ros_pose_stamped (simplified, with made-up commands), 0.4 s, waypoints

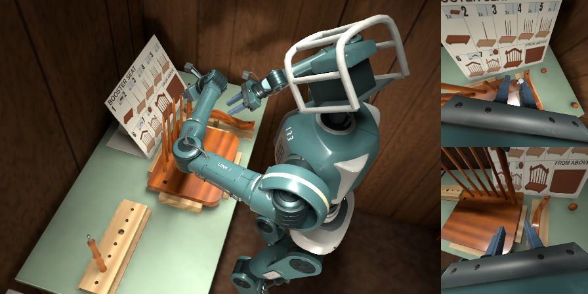R 404 -238 181, 63 40 -67, 53 -85 0, 40. L 544 -160 253, 61 -23 -76, -34 -94 1, 20. Base. Camera 35 763 1302, 22 -57 -79, -89 -44 7
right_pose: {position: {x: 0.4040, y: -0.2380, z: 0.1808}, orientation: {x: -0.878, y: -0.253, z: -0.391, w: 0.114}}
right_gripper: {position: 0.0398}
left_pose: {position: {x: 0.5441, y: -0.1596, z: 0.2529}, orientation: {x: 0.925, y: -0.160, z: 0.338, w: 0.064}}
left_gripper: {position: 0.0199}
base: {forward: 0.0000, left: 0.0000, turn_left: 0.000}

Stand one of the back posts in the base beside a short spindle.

left_pose: {position: {x: 0.5434, y: -0.1599, z: 0.2427}, orientation: {x: 0.925, y: -0.161, z: 0.338, w: 0.063}}
left_gripper: {position: 0.0003}
base: {forward: -0.0001, left: 0.0000, turn_left: 0.000}
